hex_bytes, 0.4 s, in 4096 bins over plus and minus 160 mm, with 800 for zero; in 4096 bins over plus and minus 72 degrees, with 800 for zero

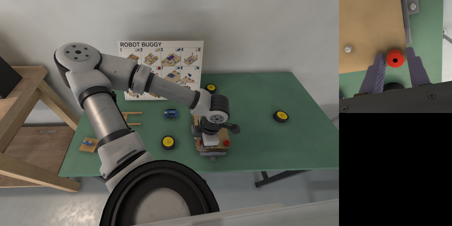R 136 551 249, 0 100 0, 6 0 -100, 31. Base. Head -7 54. Camera 633, 0 81 58, 100 0 0

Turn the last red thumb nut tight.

80080080080280232CB74800800800800800
